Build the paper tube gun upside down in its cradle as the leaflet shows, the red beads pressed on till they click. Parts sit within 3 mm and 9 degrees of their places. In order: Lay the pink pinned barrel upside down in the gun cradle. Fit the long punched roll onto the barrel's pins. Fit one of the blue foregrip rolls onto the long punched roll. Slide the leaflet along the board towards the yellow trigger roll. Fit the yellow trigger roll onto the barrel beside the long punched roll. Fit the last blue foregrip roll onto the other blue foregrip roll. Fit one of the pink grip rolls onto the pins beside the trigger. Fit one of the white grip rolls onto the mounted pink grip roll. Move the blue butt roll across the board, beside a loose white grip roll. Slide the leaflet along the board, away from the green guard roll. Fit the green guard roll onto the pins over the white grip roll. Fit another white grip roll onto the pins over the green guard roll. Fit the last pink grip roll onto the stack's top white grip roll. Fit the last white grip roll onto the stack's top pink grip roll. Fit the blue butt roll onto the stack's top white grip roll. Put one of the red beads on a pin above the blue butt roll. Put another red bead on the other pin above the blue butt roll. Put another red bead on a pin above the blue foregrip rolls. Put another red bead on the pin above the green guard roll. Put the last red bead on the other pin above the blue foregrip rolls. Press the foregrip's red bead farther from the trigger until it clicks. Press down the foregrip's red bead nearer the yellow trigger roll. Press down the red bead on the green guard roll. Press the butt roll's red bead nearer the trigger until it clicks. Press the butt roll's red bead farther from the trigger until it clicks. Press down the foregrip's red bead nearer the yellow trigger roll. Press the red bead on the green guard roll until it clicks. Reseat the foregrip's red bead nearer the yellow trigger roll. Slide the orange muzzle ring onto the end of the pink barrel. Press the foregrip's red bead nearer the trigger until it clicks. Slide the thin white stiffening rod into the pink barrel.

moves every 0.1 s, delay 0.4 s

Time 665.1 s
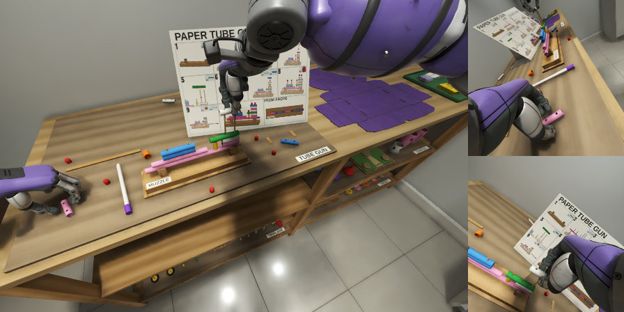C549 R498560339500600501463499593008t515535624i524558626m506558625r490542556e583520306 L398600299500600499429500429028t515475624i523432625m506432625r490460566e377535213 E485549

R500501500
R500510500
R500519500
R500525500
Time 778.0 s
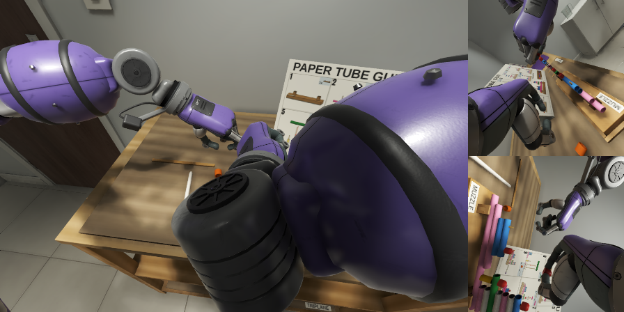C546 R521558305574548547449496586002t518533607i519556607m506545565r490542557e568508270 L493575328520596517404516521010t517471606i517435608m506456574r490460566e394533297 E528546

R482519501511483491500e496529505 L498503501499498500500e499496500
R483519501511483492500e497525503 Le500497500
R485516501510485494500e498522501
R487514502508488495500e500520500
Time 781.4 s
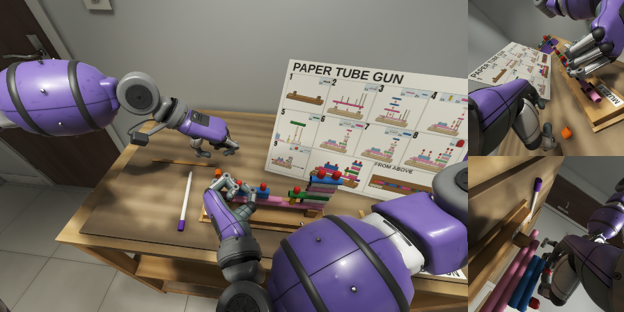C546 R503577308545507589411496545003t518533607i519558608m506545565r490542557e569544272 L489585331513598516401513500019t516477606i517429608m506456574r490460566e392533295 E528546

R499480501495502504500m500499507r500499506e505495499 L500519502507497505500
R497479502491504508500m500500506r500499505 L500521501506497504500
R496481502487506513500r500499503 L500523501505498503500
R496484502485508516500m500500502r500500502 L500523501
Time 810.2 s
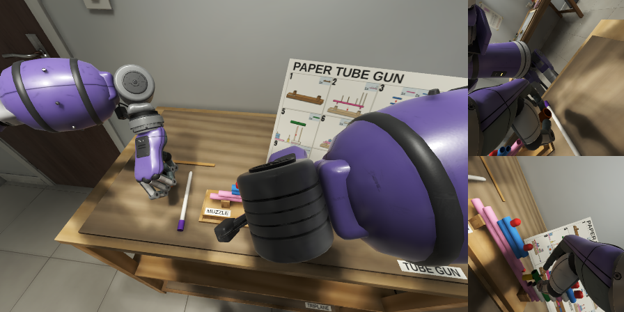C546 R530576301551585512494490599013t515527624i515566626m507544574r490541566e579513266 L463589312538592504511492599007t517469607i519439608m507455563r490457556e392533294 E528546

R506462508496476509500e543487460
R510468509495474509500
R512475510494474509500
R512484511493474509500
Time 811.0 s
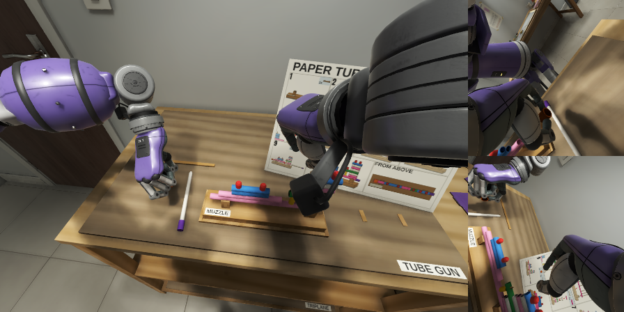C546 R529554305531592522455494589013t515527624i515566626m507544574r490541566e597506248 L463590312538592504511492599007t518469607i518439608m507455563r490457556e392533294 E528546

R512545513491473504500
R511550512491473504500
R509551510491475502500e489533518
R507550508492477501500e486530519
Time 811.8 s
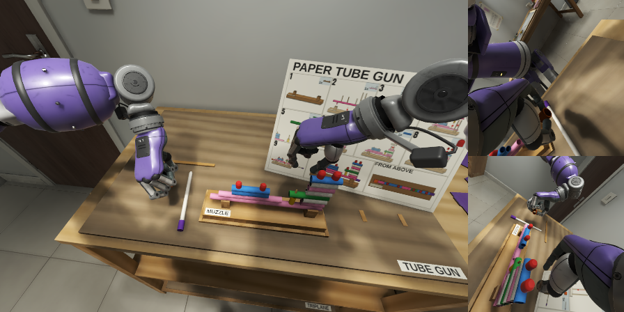C546 R537576314502600509407498536013t515527624i515566626m507544574r490541566e604531245 L463590312538592504511492599007t518469607i518439608m507455563r490457556e392533294 E528546

R500512500499496499500
hold
hold
hold
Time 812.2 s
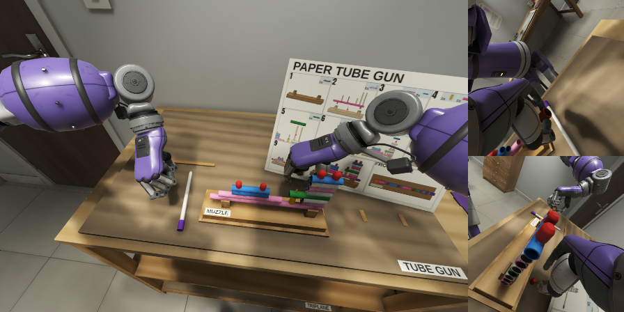C546 R539592315500600501401500515013t515527624i515566626m507544574r490541566e598540251 L463589312538592504511492599007t518469607i518439608m507455563r490457556e392533294 E528546

R500501500
R500503500
R500505500
R500505500
R500506500499501501500
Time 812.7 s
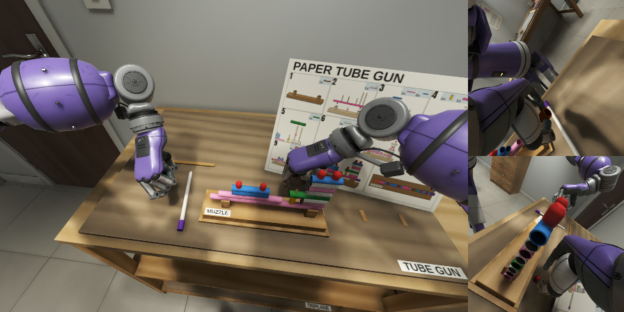C546 R539595315501600500401500511013t515527624i515566626m507544574r490541566e597542252 L463589312538592504511492599007t518469607i518439608m507455563r490457556e392533294 E528546

R500506500
R500505500500500500500
R500505500
R500505500
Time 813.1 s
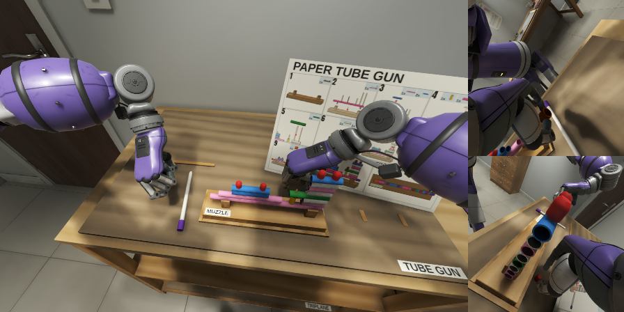C546 R539596315501600500401501511013t515527624i515566626m507544574r490541566e597543252 L463589312538592504511492599007t518469607i518439608m507455563r490457556e392533294 E528546

R500506500
R500506500
R500506500
hold
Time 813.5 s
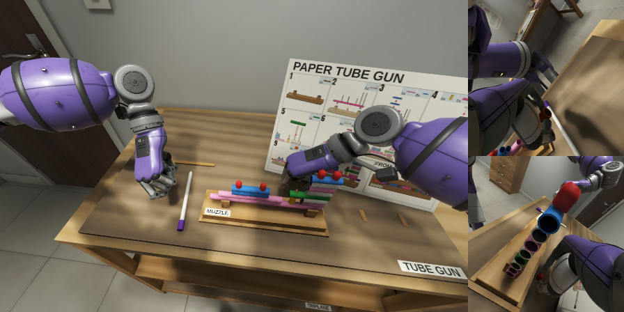C546 R538599315500600500401500512013t515527624i515566626m507544574r490541566e597544252 L463589312538592504511492599007t518469607i518439608m507455563r490457556e392533294 E528546

hold
hold
R500501499t500503500i500496500
Rt500504500i500495500
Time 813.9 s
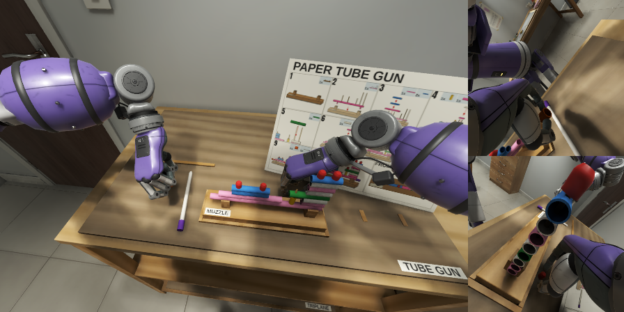C546 R539601315500600500401500512013t515527624i515566626m507544574r490541566e596545251 L463589312538592504511492599007t518469607i518439608m507455563r490457556e392533294 E528546

R500501499t500504500i500494500
Rt500503501i501494500
Rt500503501i501494500
Rt500504500i501493500
Rt500506499i501493499 Lt499495497i501507497
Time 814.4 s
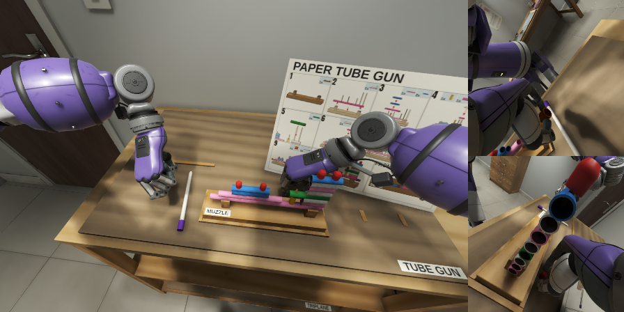C546 R538601315500600500401500512009t515530624i515564626m507544574r490541566e597545251 L463589312538592504511492599007t518469607i518439608m507455563r490457556e392533294 E528546

Rt500504499i501495498
Rt501508498i502491497m500500498r500500498
Rt501510497i501490496m500500497r500500497
Rm500500497r500500497
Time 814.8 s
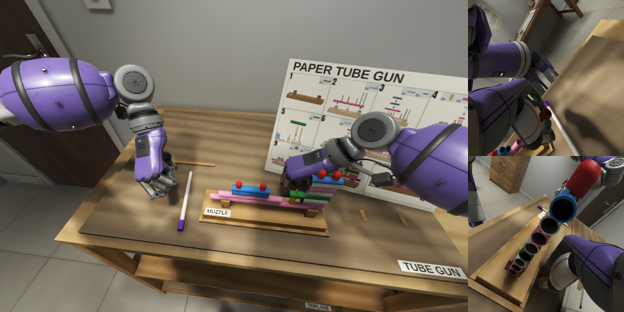C546 R538601315500600500401500512003t515533625i516559627m507544574r490541566e597546251 L463589312538592504511492599007t518469607i518439608m507455563r490457556e392533294 E528546

R501500500t501510497i501489497m500500497r500500497
R501492500m500500497r500500497
R500482500e503488500
R499470500500499500500i502489496m500500497r500500497e503482501
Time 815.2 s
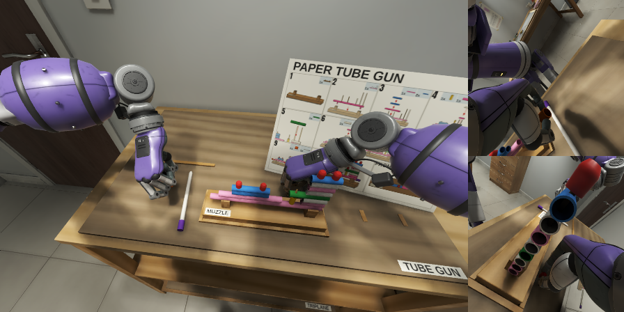C546 R538601315500600500401500512002t515534625i516557626m507544572r490541564e597546251 L463589312538592504511492599007t517469606i518439608m507455563r490457556e392533294 E528546

R499462499500497500500e502480502
R498457498500493500500m500500497r500501497e499480505
R498458496500489500500e498481505
R497460495500485500500m500500497r500501498e494482509
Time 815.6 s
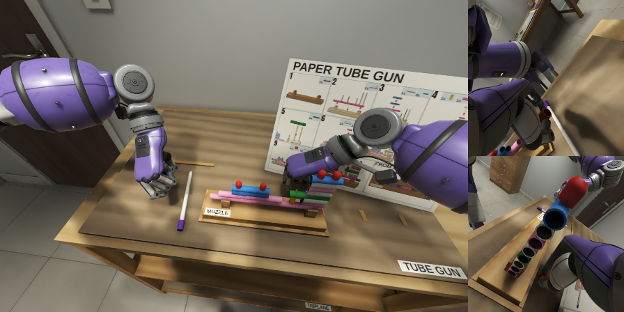C546 R539598315500600500401500512001t515534625i516557626m507544568r490541561e597544251 L463589312538592503511492599007t517469606i518439608m507455563r490457556e392533294 E528546

R496463493500482500500e492483510
R495467493499481500500e489485512
R496472493499480500500m500501499r500501499e488487512
R495476493500480500500e487489513
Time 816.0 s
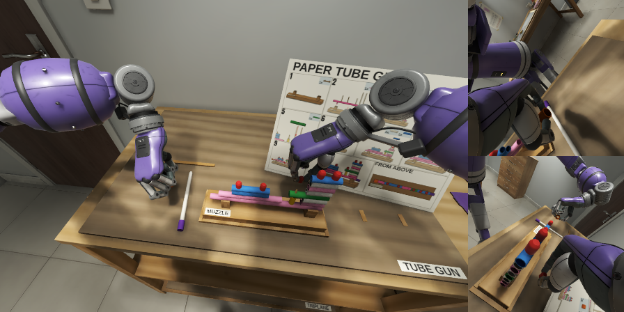C546 R538580314500600500400500500002t515534625i516557626m507544565r490542557e597534254 L463589312538592503511492599007t517469606i518439608m507455563r490457556e392533294 E528546

R495479493500480500500e487489512
R496482493500480500500e488490510
R496484493499480500500
R496487493499481500500
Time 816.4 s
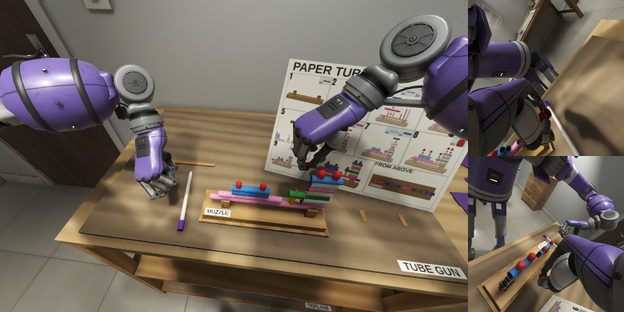C546 R536566311500600500404500472002t515534625i516557626m507545563r490543556e592528258 L463590312538592504511492599007t517469606i518439608m507455563r490457556e392533294 E528546

R496490493500481500500
R496494493500481500500e488492509
R495496492500480500500e488486508
R496499492500479499500e489488506
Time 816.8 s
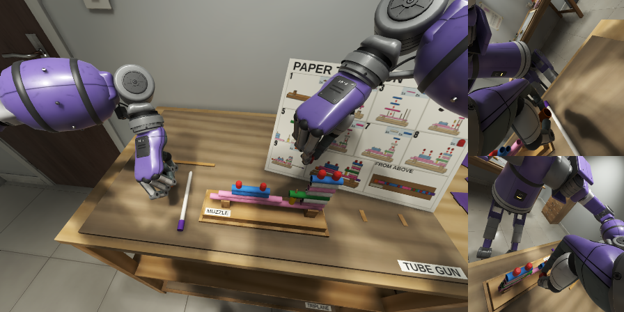C546 R535560308500600500414500449002t515534625i516557626m507545563r490543555e588525262 L463589312538592504511492599007t517469606i518439608m507455563r490457556e392533294 E528546

R496502493500480499500e489491506
R496508494499480500500e489494506
R496514495499481500500e489493506
R498523496500482500500e492499505
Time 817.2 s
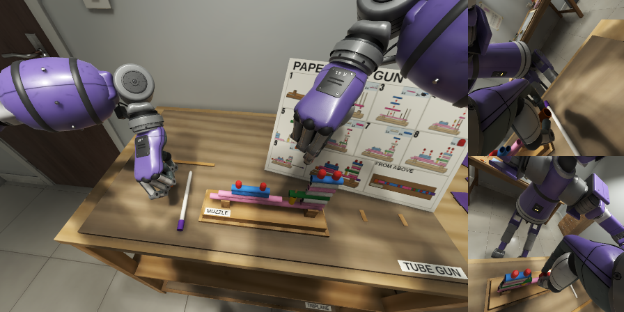C546 R533556305500600500432500427002t515534625i516557626m507545563r490543555e583521265 L463589312538592504511492599007t517469606i518439608m507455563r490457556e392533294 E528546

R499529497500485500500e495506503
R500529498500489500500e496512504
R499522500500493500500e497509502
R500514500
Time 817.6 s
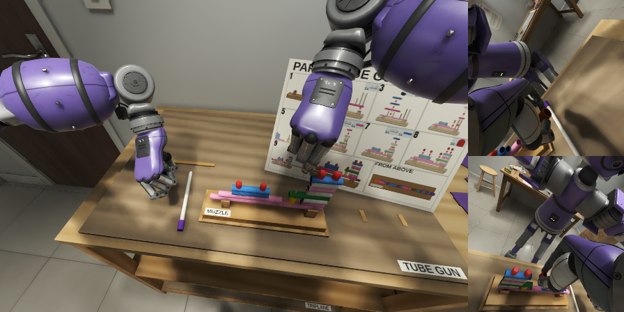C546 R531560302500600499455499411002t515534625i516557626m507545563r490543555e579518267 L463590312538592503511492599007t517469606i518439608m507455563r490457556e392533294 E528546

R500504500
R500500500
hold
hold
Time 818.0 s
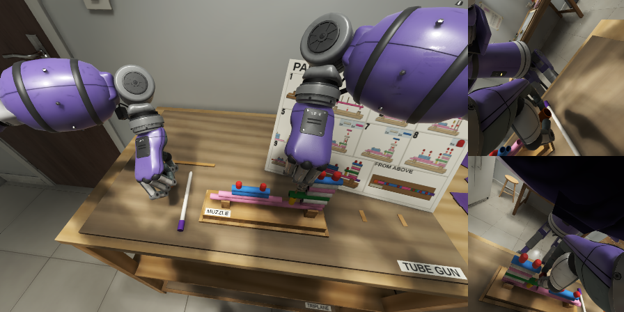C546 R531571302500600499471499404002t515534625i516557626m507545563r490543555e577522269 L463590312538592503511492599007t517469606i518439608m507455563r490457556e392533294 E528546

R500501500
R500503499499500500500
R500504499498500500500
R499503499
R499503500
R500504500
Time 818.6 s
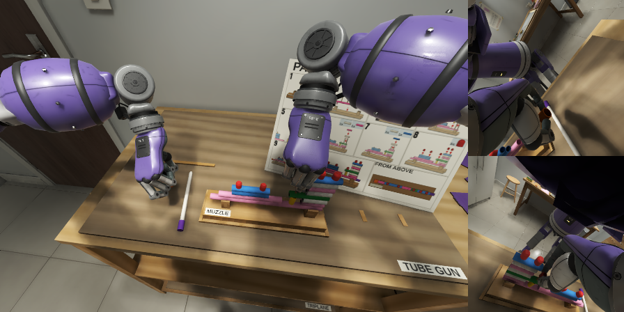C546 R531572302500600499471500404002t515534625i516557626m507545563r490543555e577522269 L463590312538592504511492599007t517469606i518439608m507455563r490457556e392533294 E528546

R500504500
R500503500
R500502500
R500502500
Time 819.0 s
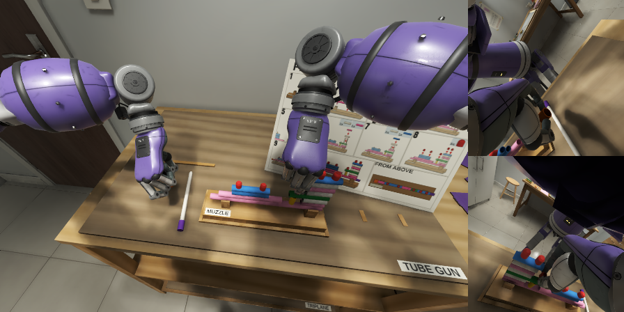C546 R531573301500600498471498404002t515534625i516557626m507545563r490543555e576524269 L463590312538592504511492599007t517469606i518439608m507455563r490457556e392533294 E528546

R500503500
R500503500
R500502500
R500502500
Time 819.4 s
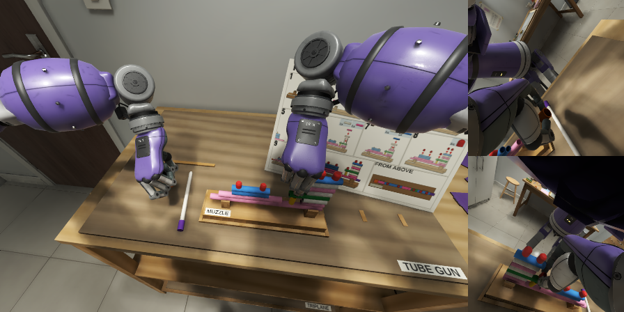C546 R531575301500600498471498404002t515534625i516557626m507545563r490543555e576524270 L463590312538592504511492599007t517469606i518439608m507455563r490457556e392533294 E528546

Lt501496498
hold
hold
Rt501505499i501495499
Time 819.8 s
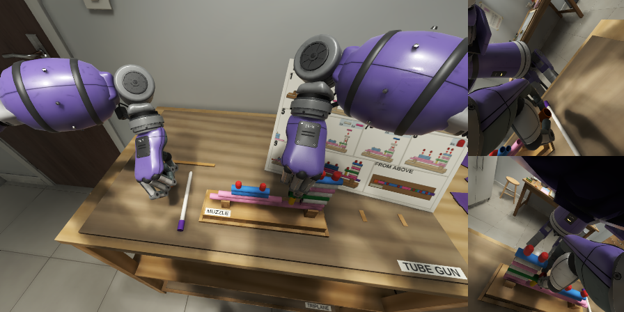C546 R531576301500600498471498404002t515534625i516557626m507545563r490543555e576525270 L463590312538592504511492599007t517469606i518439608m507455563r490457556e392533294 E528546

Rt500501500i500499500
Rt500499500i500501500
Rt500498500
Rt500498499i500502499
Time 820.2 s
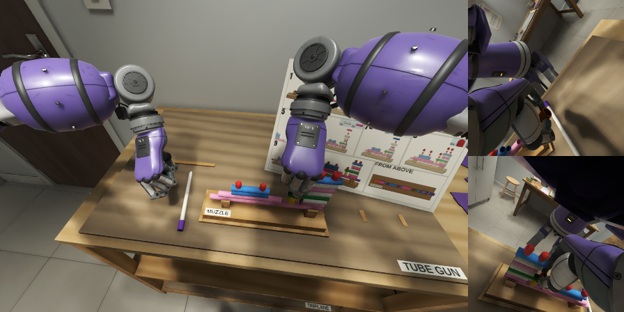C546 R531576301500600498471498404002t515534625i516557626m507545563r490543555e576525270 L463590312538592504511492599007t518469607i518439608m507455563r490457556e392533294 E528546

Rt500497500i499503500
Rt500493500i499509500m500499504r500499504
Rt500496500i499507500r500499505
Rm500499507r500499505
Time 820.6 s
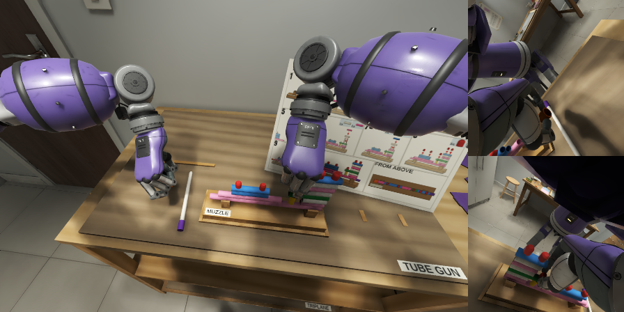C546 R531576301500600498471498404005t515532625i516558626m507545563r490543555e576525270 L463590312538592504511492599007t518469607i518439608m507455563r490457556e392533294 E528546

Rt500501500r500499505
Rm499501504r500499505
Rm499500502r500499504
R500493500m500500502
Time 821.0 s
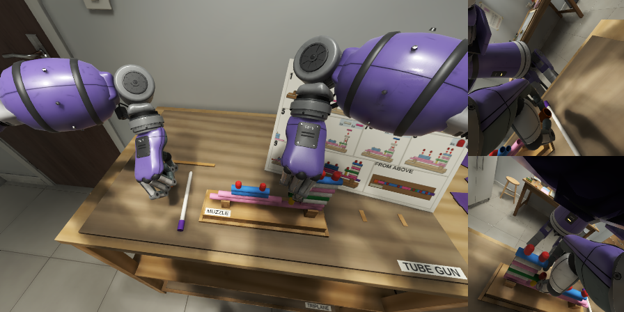C546 R531576301500600498471498404013t515526625i515565626m507544566r490542559e576525270 L463590312538592504511492599007t518469607i518439608m507455563r490457556e392533294 E528546

R500480500m500500502
R501465499500502501500m500500502e501480498
R503454498500507501500m500500502
R506457496499514500500
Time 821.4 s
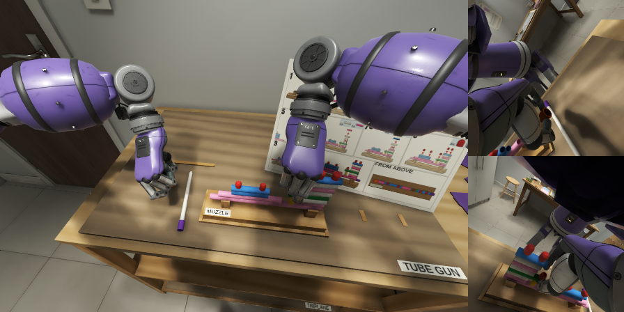C546 R531576301500600498471498404013t515527625i515567626m506544571r490541565e576525270 L463590312538592504511492599007t518469607i518439608m507455563r490457556e392533294 E528546

R509469494499521500500
R512480492500527500500e527490480
R513489491500529500500e531493475
R512495492500529500500e530495473
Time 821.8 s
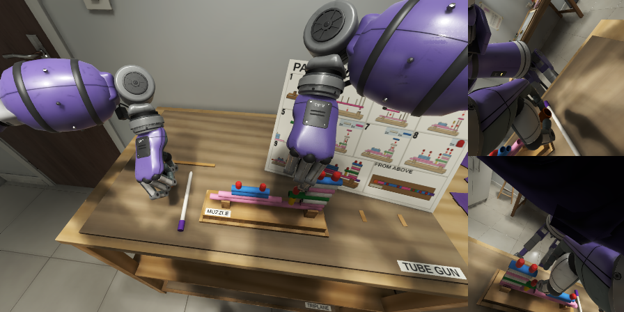C546 R531563301500600498467498406013t515527625i515567626m506544573r490540566e578519268 L463590312538592504511492599007t518469607i518439608m507455563r490457556e392533294 E528546

R512498492500529500500e529497472
R512500492500529500500e528497470
R512502492500529500500
R510503493500528500500
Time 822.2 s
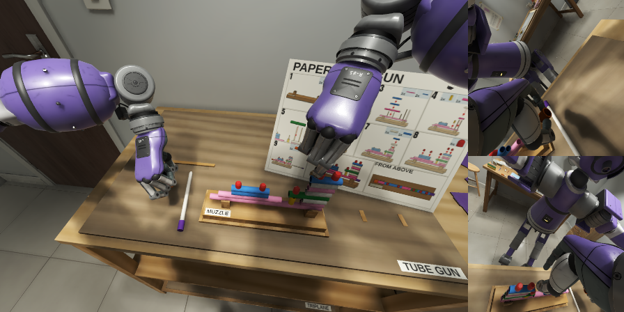C546 R536553298499600498437498423013t515527625i515567626m506544574r490540566e587514260 L463590312538592503511492599007t518469607i518439608m507455563r490457556e392533294 E528546

R509504494500529500500
R506504495500529500500e519498469
R504504496500529500500e516496470
R501505497500529500500e513494472
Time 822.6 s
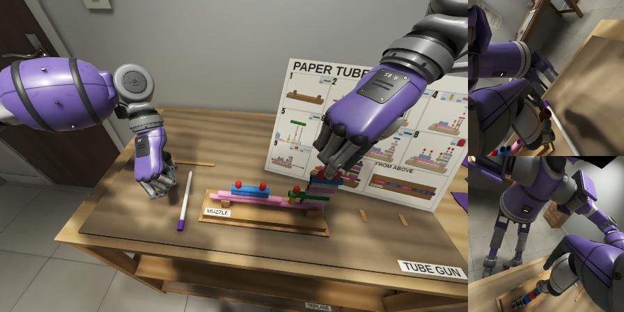C546 R540553295499600499411498455013t515527625i515567626m506544574r490540566e599512249 L463589312538592504511492599007t518469607i518439608m507455563r490457556e392533294 E528546

R499506498500528500500e511495474
R497505500500529500500e508492477
R494507501500529500500e504490483
R490507503500529500500e500486489
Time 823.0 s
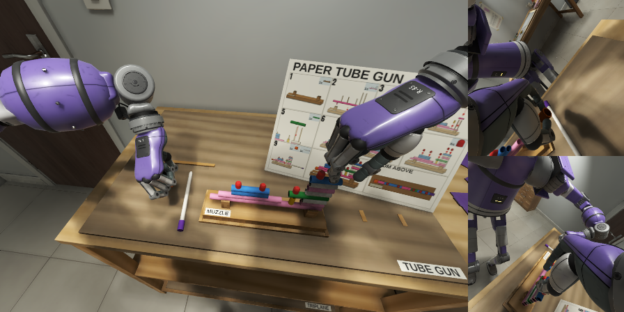C546 R543555293499600499400499495013t515527625i515567626m506544574r490540566e607512236 L463590312538592504511492599007t518469607i518439608m507455563r490457556e392533294 E528546

R486507504500529499500e496481495
R483508506500529499500e491476502
R480509508500529500500e488479510
R478510509500529500500e487485517
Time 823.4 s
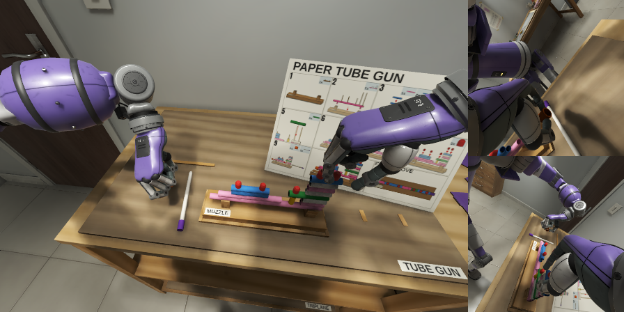C546 R542557293499600500407499536013t515527625i515567626m506544574r490540566e610509228 L463589312538592503511492599007t518469607i518439608m507455563r490457556e392533294 E528546

R477510509500529500500e485491524
R477509509500529500500e481492529
R477509510500529500500e476491533
R477508510501529500500e472491535
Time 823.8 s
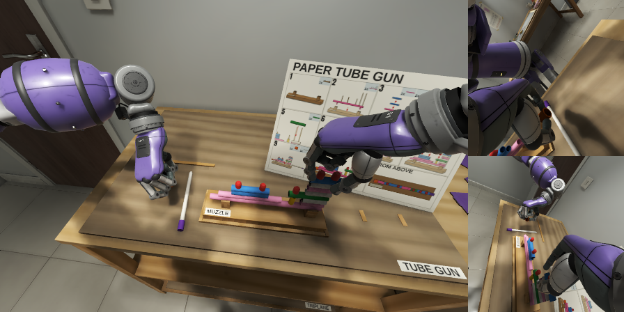C546 R535561295500600500429500570013t515527625i515567626m506544574r490540566e607500228 L463590312538592504511492599007t518469607i518439608m507455563r490457556e392533294 E528546

R478508510501528500500e469493535
R480508509501525501500e469496532
R483507508500521501500e470496527
R486505506500518500500
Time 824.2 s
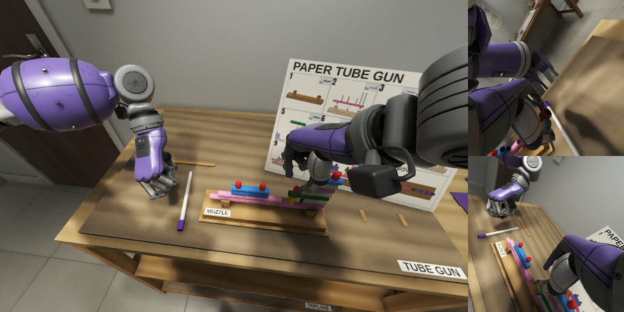C546 R526565299500600499462501593013t515527625i515567626m506544574r490540566e598496240 L463589312538592504511492599007t518469607i518439608m507455563r490457556e392533294 E528546

R489505504500515500500
R493504503500509500500e489507512
R497501501500504500500e496506506
R499500500e500503502
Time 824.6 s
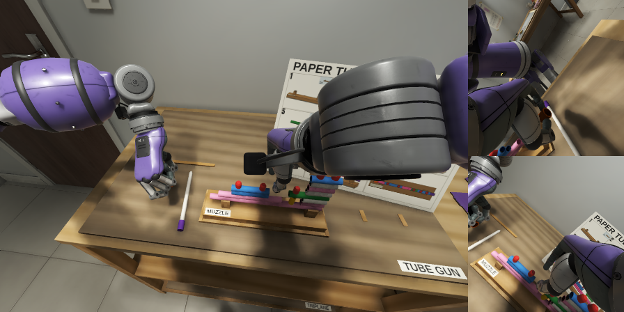C546 R518568302500600500497500600013t515527625i515567626m506544574r490540566e586494253 L463590312538592504511492599007t518469607i518439608m507455563r490457556e392533294 E528546

hold
R500501500
R500501500
R500503500
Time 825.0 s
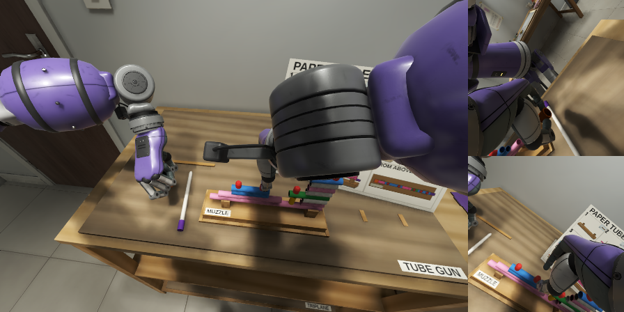C546 R514569303500600500512500599013t515527625i515567626m506544574r490540566e580495258 L463589312538592503511492599007t518469607i518439608m507455563r490457556e392533294 E528546

R500505500
R500506500
R500506500
R500506500
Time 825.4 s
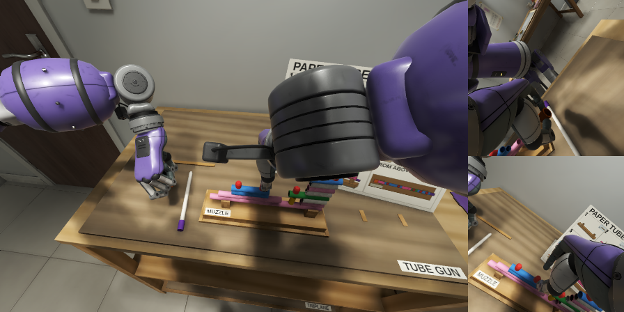C546 R514570304500600500511500599013t515527625i515567626m506544574r490540566e580496258 L463590312538592504511492599007t518469607i518439608m507455563r490457556e392533294 E528546

R500505500
R500505500
R500506500
R500506500
